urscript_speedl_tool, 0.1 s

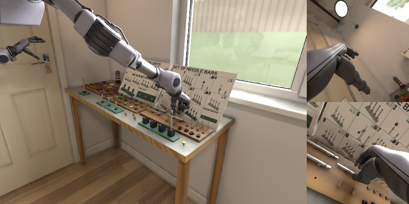R 127 373 839, -7 100 6, 71 0 71, 23, tips 15 28 124, 22 66 125, 5 65 125, -11 40 66, -27 38 59. L -735 95 1189, 52 37 77, -33 92 -22, 96, tips 15 12 123, 26 -105 124, 5 -106 125, -16 -106 122, -40 -102 103. Base. Camera 434, 0 35 94, 100 -1 0

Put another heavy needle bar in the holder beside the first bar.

speedl(in_tool([0.000, 0.000, 0.000, 0.00, 0.00, 0.00]), a=5) # right
rq_move(195) # right
set_thumb([0.000, 0.000, 0.000]) # right
set_index([0.000, 0.000, 0.000]) # right
set_middle([0.000, 0.000, 0.000]) # right
set_ring([0.000, 0.000, 0.000]) # right
set_little([0.000, 0.000, 0.000]) # right
speedl(in_tool([0.000, 0.000, 0.000, 0.00, 0.00, 0.00]), a=5) # left
rq_move(0) # left
set_thumb([0.000, 0.000, 0.000]) # left
set_index([0.000, 0.000, 0.000]) # left
set_middle([0.000, 0.000, 0.000]) # left
set_ring([0.000, 0.000, 0.000]) # left
set_little([0.000, 0.000, 0.000]) # left
set_base([0.000, 0.000, 0.00])
